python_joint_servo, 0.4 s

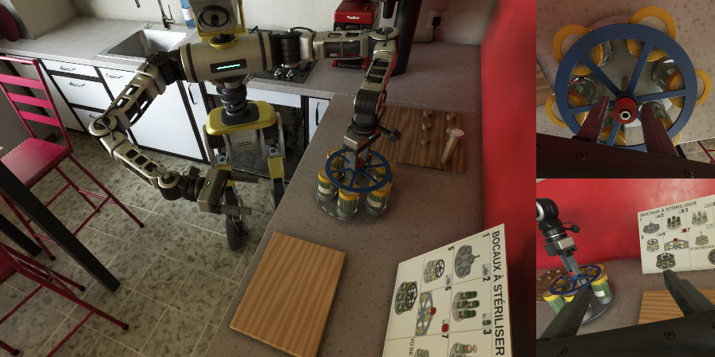R joints 79 35 -91 79 -5 29 -96, 573 9 1110, 27 96 -11, 96 -27 0, 95. L joints 104 64 -106 98 96 -86 66, 448 341 1033, 0 0 -100, 55 -84 0, 42. Torso joints 475. Base. Camera 1111 43 1725, -69 2 -73, 14 99 -10
right.servo_j([1.377, 0.609, -1.581, 1.380, -0.096, 0.511, -1.675])
right.gripper.move(0.095)
left.servo_j([1.816, 1.112, -1.846, 1.704, 1.671, -1.504, 1.156])
left.gripper.move(0.042)
torso.move(0.475)
base.move(0.000, 0.000, 0.000)

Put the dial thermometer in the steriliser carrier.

left.servo_j([1.848, 1.118, -1.823, 1.699, 1.689, -1.556, 1.147])
